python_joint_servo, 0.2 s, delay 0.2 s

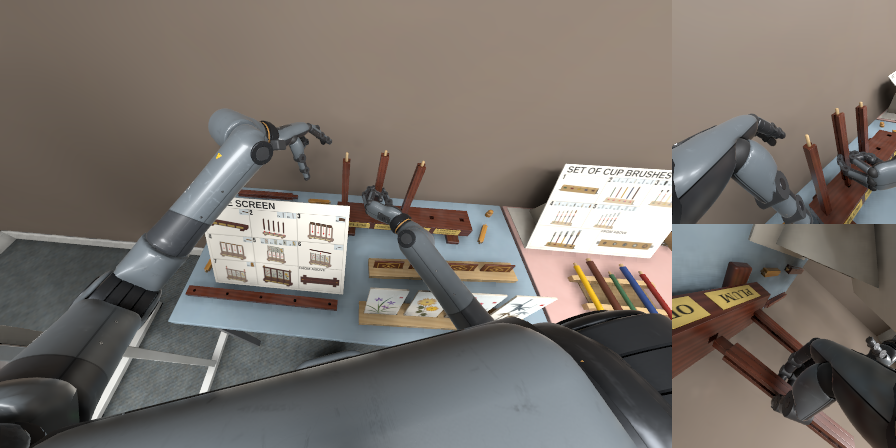R joints -13 23 -11 112 67 -7 -139, 590 -253 179, 96 -30 0, 30 95 -5, 14, tips 17 31 123, 25 62 124, 6 61 124, -14 43 56. L joints 42 27 -35 102 53 -57 24, 612 -64 331, -2 -46 -89, -78 57 -28, 96, tips 17 13 122, 29 -106 123, 6 -107 125, -13 -40 67. Torso joints 757. Base. Head -12 55. Camera 121 -15 721, 56 -12 -82, -21 -98 0
right.servo_j([-0.232, 0.407, -0.200, 1.951, 1.171, -0.124, -2.432])
right.gripper.move(0.014)
right.move_thumb(0.017, 0.031, 0.123)
right.move_index(0.025, 0.062, 0.124)
right.move_middle(0.006, 0.061, 0.124)
right.move_ring(-0.014, 0.043, 0.056)
left.servo_j([0.735, 0.475, -0.618, 1.788, 0.930, -0.998, 0.416])
left.gripper.move(0.096)
left.move_thumb(0.017, 0.013, 0.122)
left.move_index(0.029, -0.106, 0.123)
left.move_middle(0.006, -0.107, 0.125)
left.move_ring(-0.013, -0.040, 0.067)
torso.move(0.757)
base.move(0.000, 0.000, 0.000)
head.move(-0.208, 0.960)

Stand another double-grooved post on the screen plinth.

right.servo_j([-0.217, 0.486, -0.243, 1.939, 1.244, -0.057, -2.448])
right.gripper.move(0.000)
right.move_thumb(0.020, 0.063, 0.110)
right.move_index(0.024, 0.046, 0.118)
right.move_middle(0.006, 0.043, 0.115)
